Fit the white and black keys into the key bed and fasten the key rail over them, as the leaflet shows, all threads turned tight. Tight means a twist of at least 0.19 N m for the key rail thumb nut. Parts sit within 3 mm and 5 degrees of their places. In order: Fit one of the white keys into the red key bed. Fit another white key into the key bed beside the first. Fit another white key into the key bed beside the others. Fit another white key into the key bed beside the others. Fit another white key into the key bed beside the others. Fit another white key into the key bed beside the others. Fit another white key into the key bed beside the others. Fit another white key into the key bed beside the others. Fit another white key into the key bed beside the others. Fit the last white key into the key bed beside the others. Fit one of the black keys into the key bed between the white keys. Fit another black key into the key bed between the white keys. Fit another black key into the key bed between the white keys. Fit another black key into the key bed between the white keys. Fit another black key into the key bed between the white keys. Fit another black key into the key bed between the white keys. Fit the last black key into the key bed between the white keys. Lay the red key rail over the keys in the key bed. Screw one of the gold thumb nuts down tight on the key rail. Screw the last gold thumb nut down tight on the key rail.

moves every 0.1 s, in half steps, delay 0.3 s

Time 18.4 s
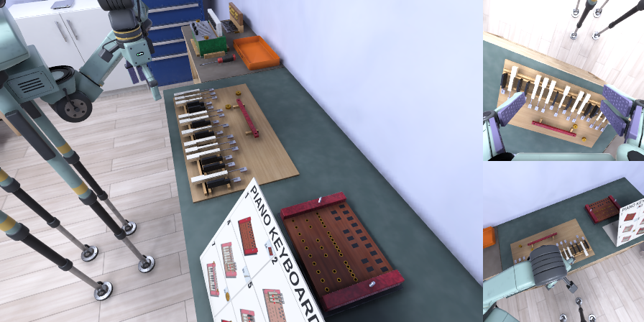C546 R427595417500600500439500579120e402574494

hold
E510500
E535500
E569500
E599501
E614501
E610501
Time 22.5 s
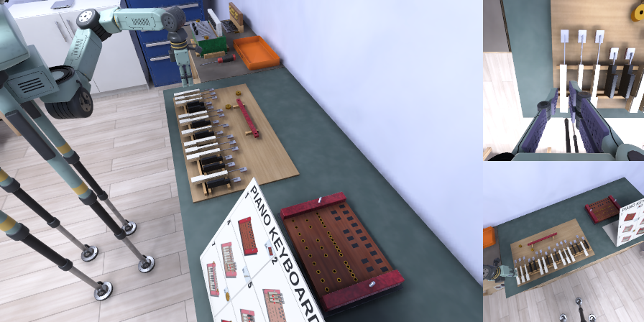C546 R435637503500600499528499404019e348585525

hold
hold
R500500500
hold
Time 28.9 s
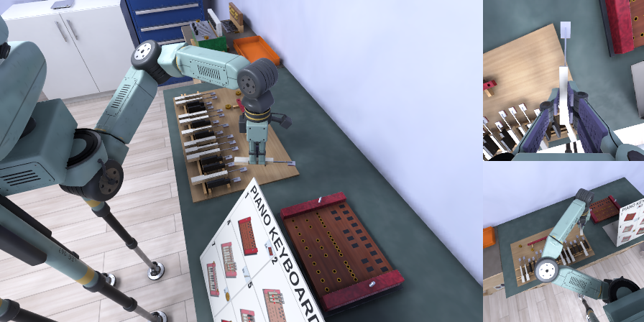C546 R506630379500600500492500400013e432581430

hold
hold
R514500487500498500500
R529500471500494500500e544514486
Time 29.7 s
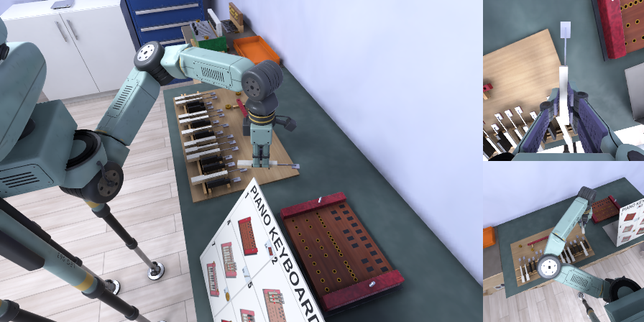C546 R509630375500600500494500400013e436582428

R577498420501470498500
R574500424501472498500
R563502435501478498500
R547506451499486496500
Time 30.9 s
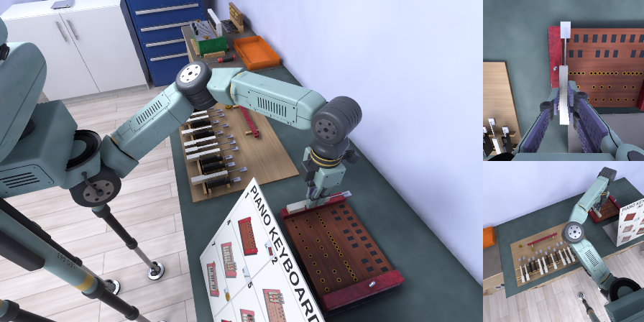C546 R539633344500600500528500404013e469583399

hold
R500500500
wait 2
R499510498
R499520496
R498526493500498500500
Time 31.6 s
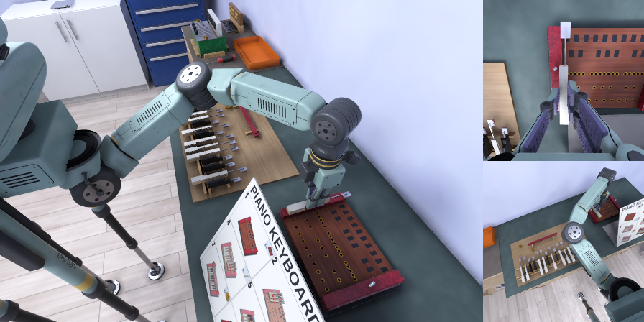C546 R539634344500600500528500404013e469584399

R500526494
R499528496
R501528498
R500524500
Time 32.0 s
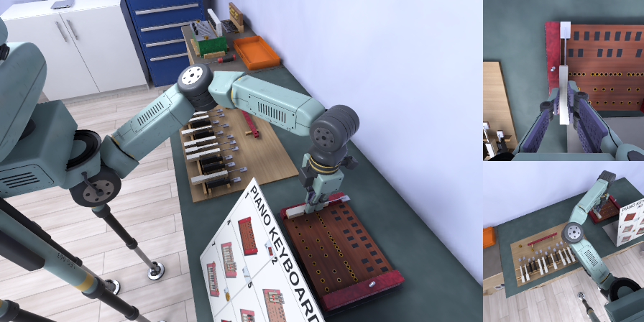C546 R539637343500600500528500404013e469585400

R500518500
hold
hold
hold
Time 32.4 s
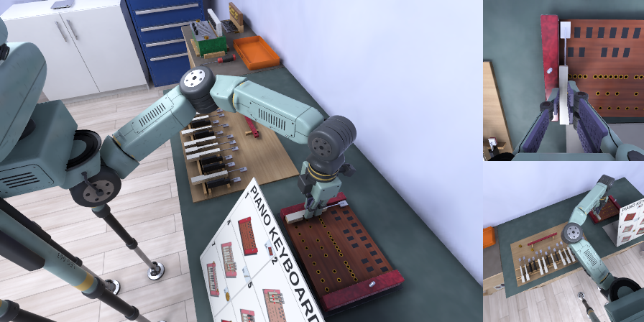C546 R539643343500600500528500404013e470587400

hold
hold
R500500500500500500510
R500500500500500500506
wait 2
R500490500
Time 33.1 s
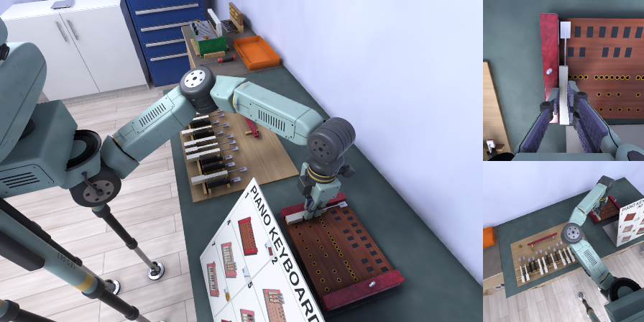C546 R539644343500600500528500404013e470588401

R500472500
R490456514
R474448538
R456458564
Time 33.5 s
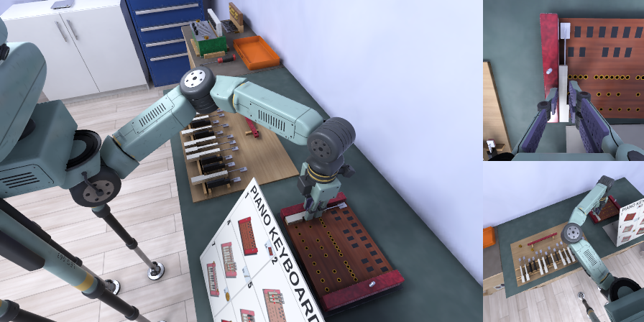C546 R539643343500600500528500404019e470588401

R444478584
R438496592
R435502596
R434500598
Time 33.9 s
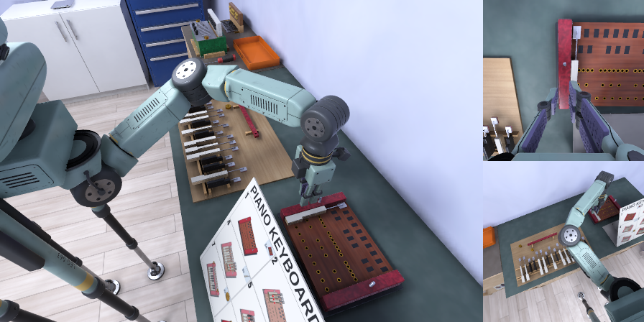C546 R534634350500600500528500404019e464583406

R434500598e416510565
R435500594
R435502596
R434502598
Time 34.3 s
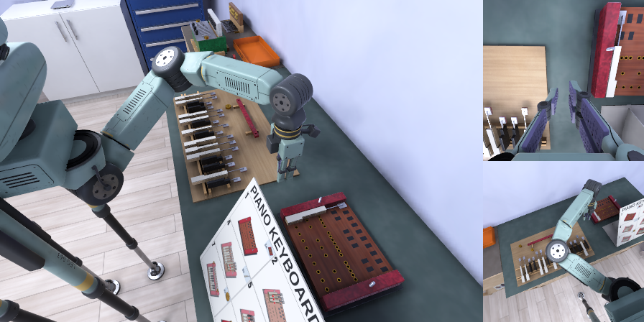C546 R521633369501600500528500404019e447582421

R435500596
R437502594
R437500594
R437500596
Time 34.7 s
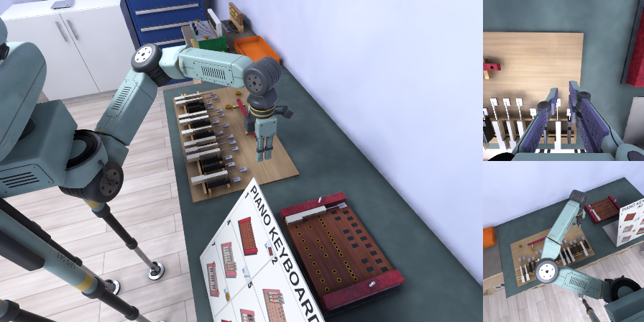C546 R507633389501600500528500404019e428584432

R435500594
R435502594
R435500596
R437500594
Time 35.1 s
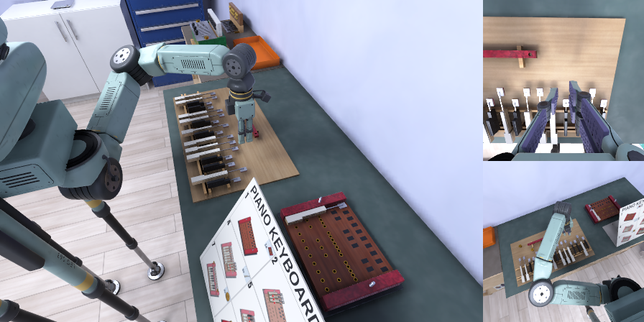C546 R494633409501600500528500404019e409587438

R437500594
R435500596
R434500598e435494487
R434500598e442484483
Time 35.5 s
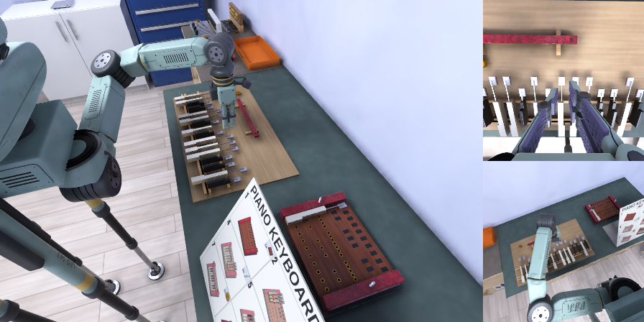C546 R481633428501600500528500404019e393591440

R435500596e450496487
R435500596
R437500596
R437500596
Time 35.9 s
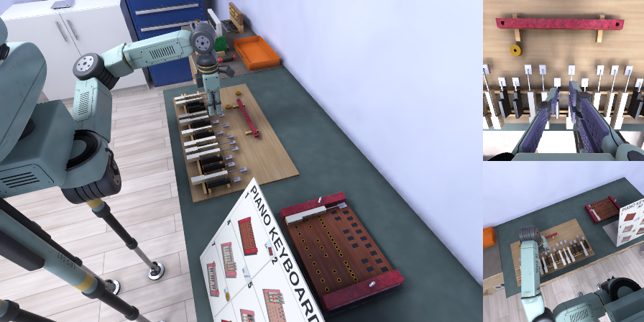C546 R467633448500600500528500404019e379591438

R435500594
R435502594
R438502590e490484491
R448504579e496480493
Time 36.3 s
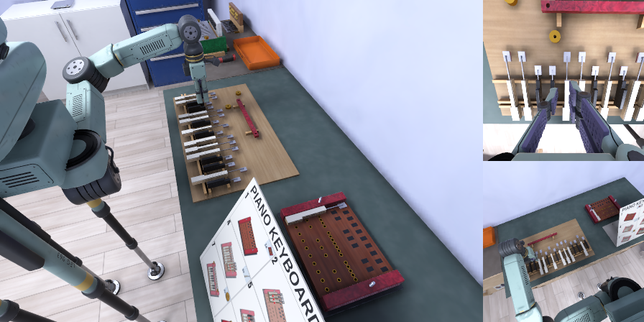C546 R454633468500600500528499404019e372594437

R456510564e499492498
R476518541
R490522520
R496520507
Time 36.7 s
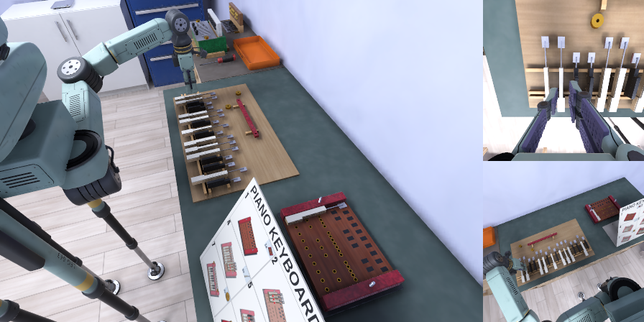C546 R441633487500600499528499404019e369592436

R498514501
R500508500
R502506499
hold
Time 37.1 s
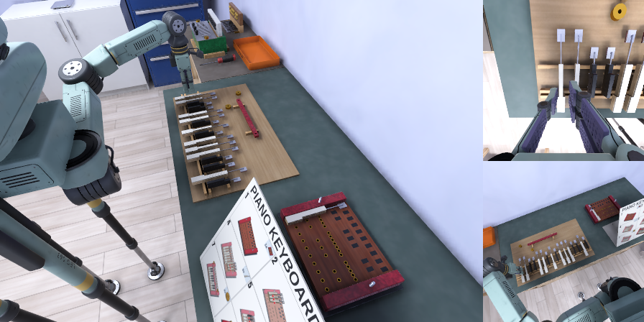C546 R437637492500600500528500404019e369594436

R500502500
hold
hold
R501510504
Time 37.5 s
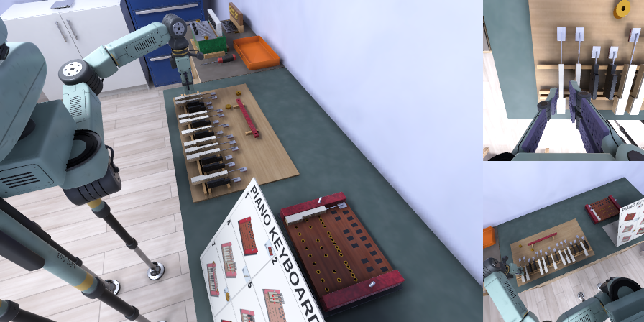C546 R437639492500600500528500404019e369595436

R500520506
R500528506
R501528502
R499524502
R500516500
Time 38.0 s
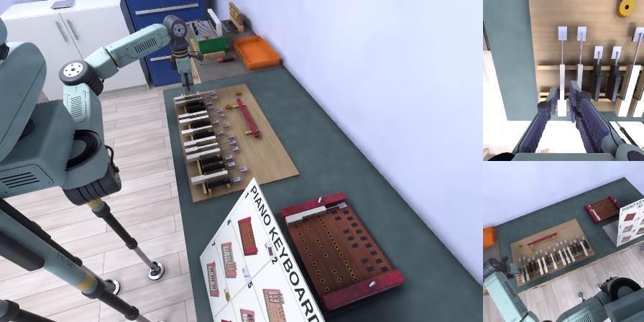C546 R437641493500600500528500404019e369596436

R500508500
hold
hold
hold
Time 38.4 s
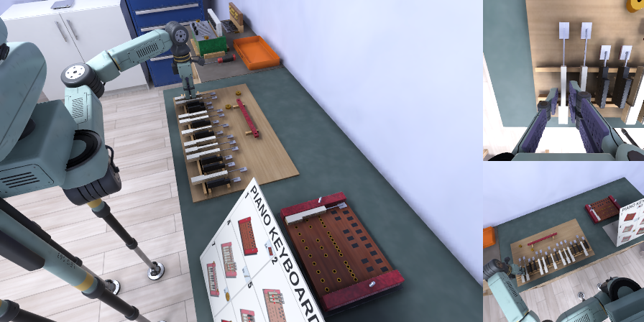C546 R437646494500600500528500404019e368598437

R500500500500502500481
hold
R500500500500500500500
hold
hold
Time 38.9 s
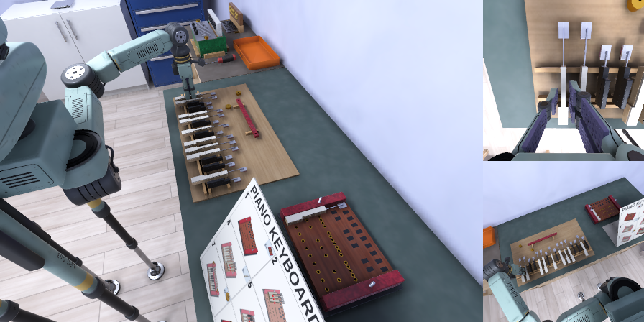C546 R437646494500600500528500404017e368598437

hold
hold
hold
R500488500
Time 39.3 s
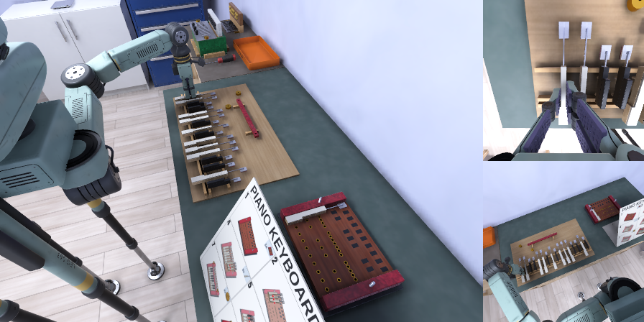C546 R437646494500600500528500404009e368598437

R500470500
R504446495
R508424486
R525426464
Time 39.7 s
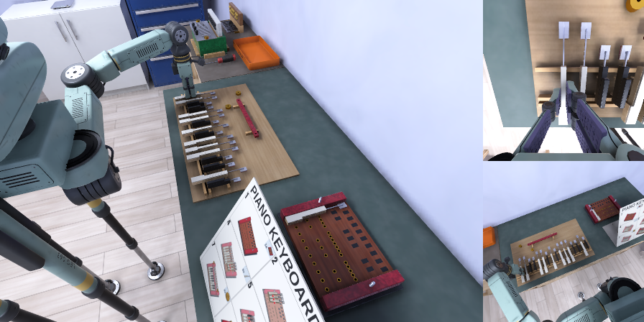C546 R437645494500600500528500404008e368598437

R545454432
R559486411
R563498404
R563500404
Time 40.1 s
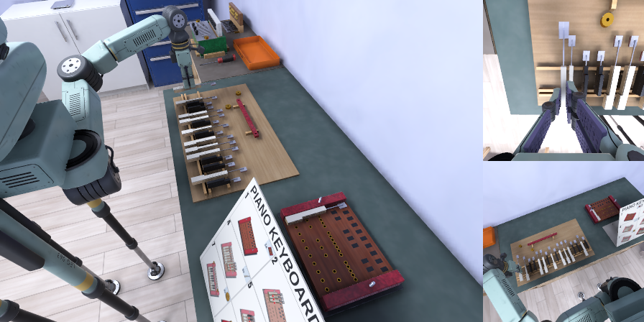C546 R441631488500600501528500404008e370591436

R564500402
R564500402
R566500402
R565500404
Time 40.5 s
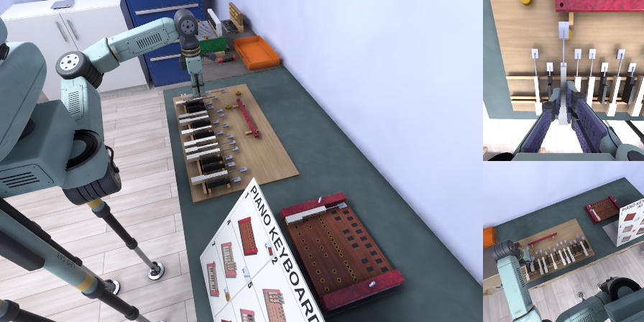C546 R454630469500600501528501404008e372588435

R564500402
R561500403
R563500404e559502511
R565500404e568516516
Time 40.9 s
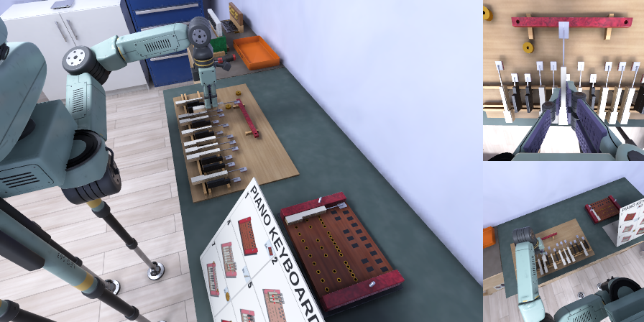C546 R467630449500600501528501404008e378585435

R565502404e572508510
R563502404
R563500404
R563500406
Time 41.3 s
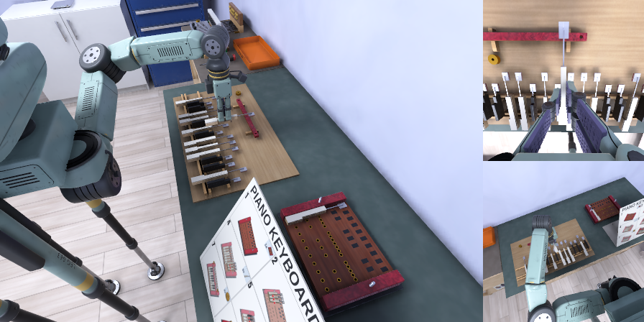C546 R480630429500600501528501404008e390584437

R564500402e591510495
R563500406e594516492
R563500406e593504481
R563498404
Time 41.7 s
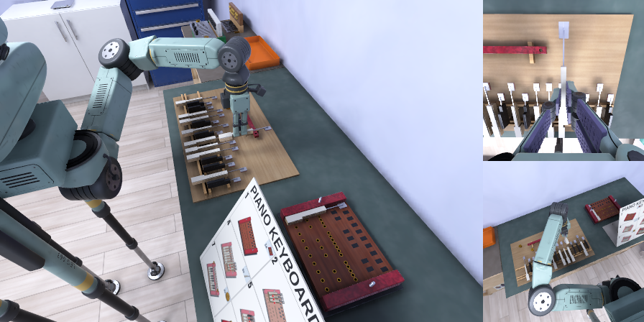C546 R494630408500600501528501404008e406581436

R564498402
R566500402e595506461
R566500402e599524460
R563502406e593518452
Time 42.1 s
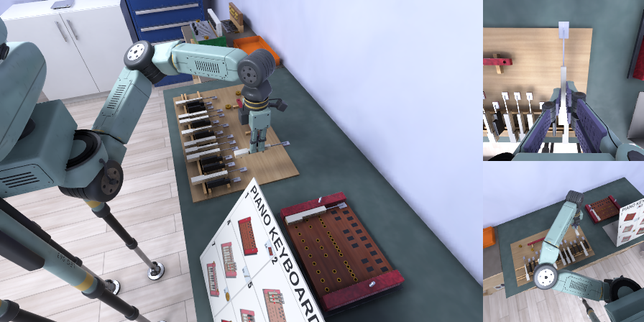C546 R507630389499600500528501404008e426582432

R561500403
R563500404
R563500404
R563500404
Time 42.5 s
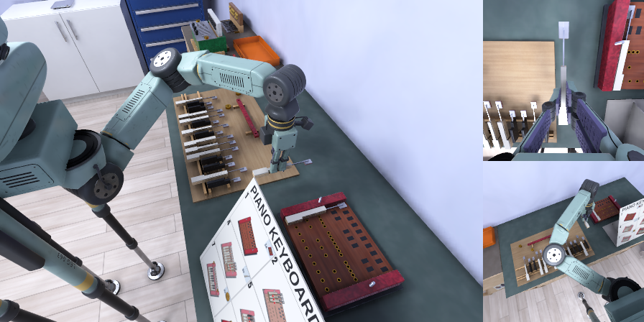C546 R520630369499600500528500404008e446584423

R563500406
R554506422
R540518441
R525528465
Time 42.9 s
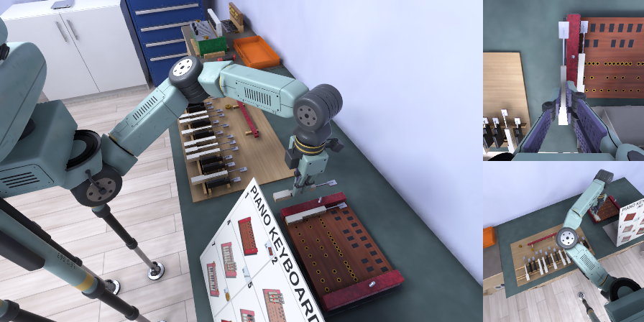C546 R533630349499600500528501404008e463583407

R513526485
R505522497
R501514498
R500510500
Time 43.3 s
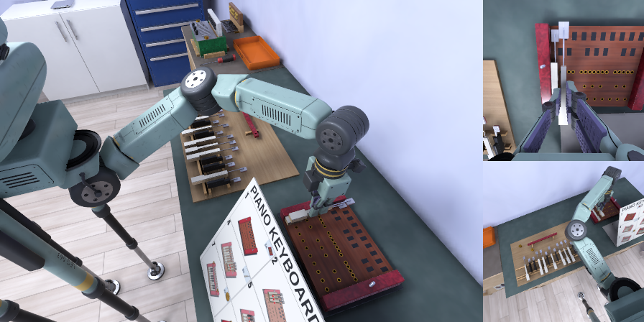C546 R540634337500600500528501404008e472585395

R500506500
hold
hold
hold
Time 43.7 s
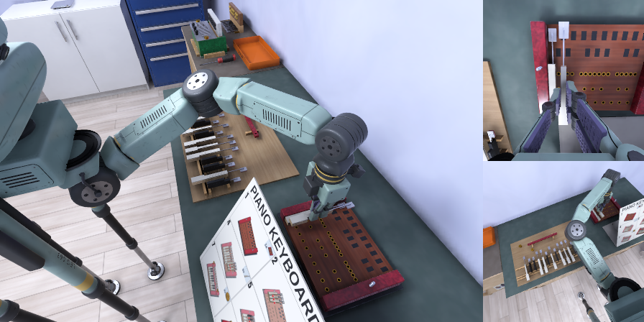C546 R541637337500600500528500404008e473587396

R499510502
R499518502
R501526502
R502524501
R500522500
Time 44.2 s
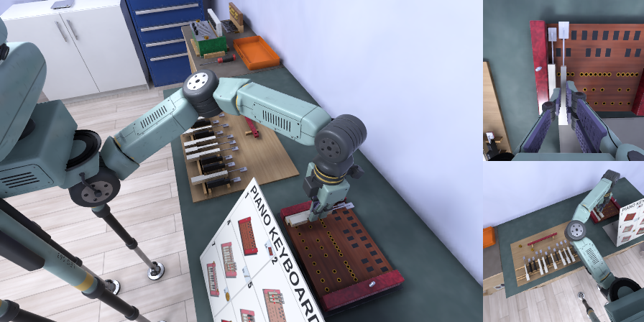C546 R540639337500600500528500404008e473587396

R500516500
hold
R500502500
hold
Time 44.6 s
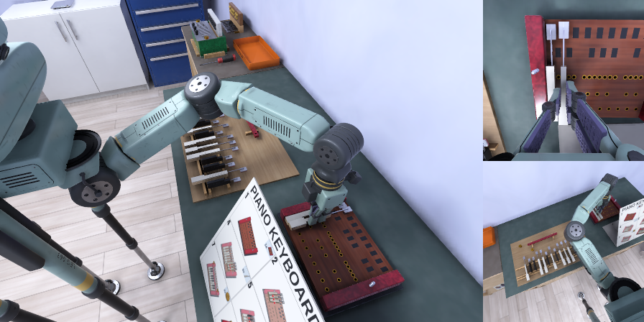C546 R541643337500600500528500404008e473590397

hold
R500500500500500500511
hold
hold
hold
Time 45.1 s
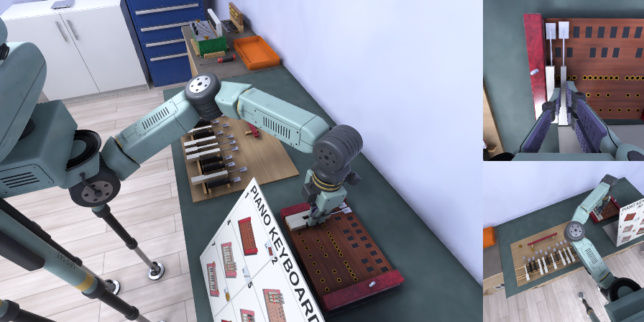C546 R541644337500600500528500404008e473590397

hold
hold
R499490502
R499472502
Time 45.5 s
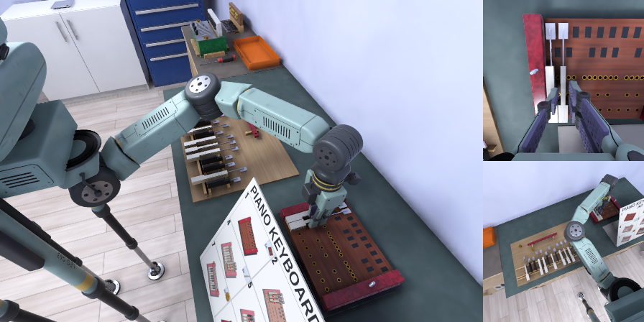C546 R541644337500600500528500404019e473590397

R490456512
R474448532
R456456560
R440476578
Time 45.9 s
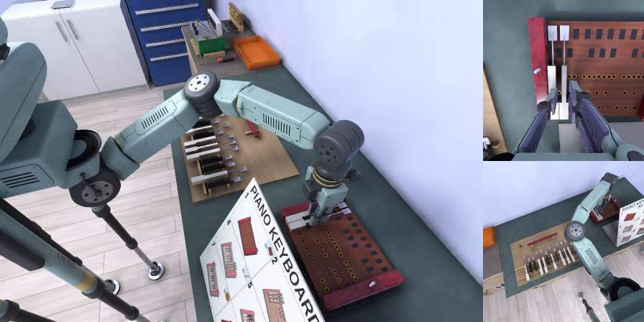C546 R541640338500600500528500404019e473589397

R433496587
R432502591
R430500592e422506575
R430500590
